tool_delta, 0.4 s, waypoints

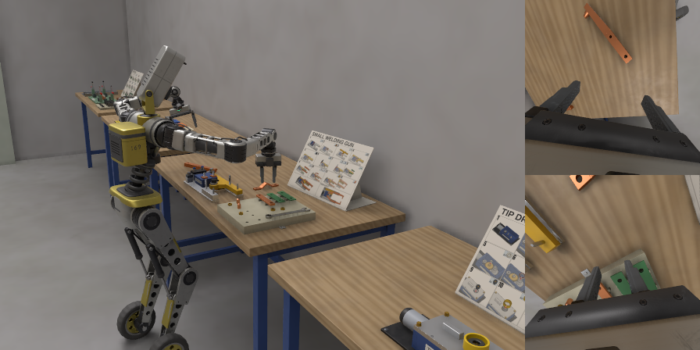R 27 716 2187, 0 100 1, 98 0 18, 42. L -431 605 2786, 26 97 -2, -97 26 1, 110. Base. Camera 1664, 0 30 95, 100 0 0

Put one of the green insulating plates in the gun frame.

R421570515500499465500 L500500500 B500500500
